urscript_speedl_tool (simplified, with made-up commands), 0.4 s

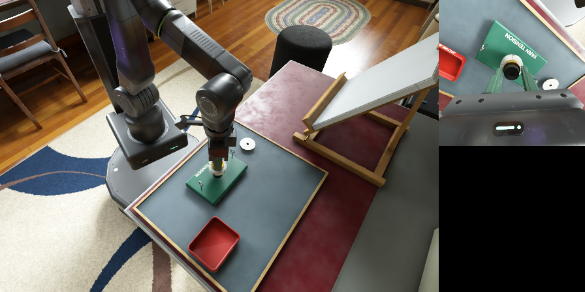R 1 564 391, 0 100 0, -2 0 100, 37. Camera 670, 1 79 61, 100 -1 0

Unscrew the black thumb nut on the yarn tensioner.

speedl(in_tool([-0.001, -0.001, -0.001, -0.01, 0.00, 2.09]), a=5)
rq_move(170)
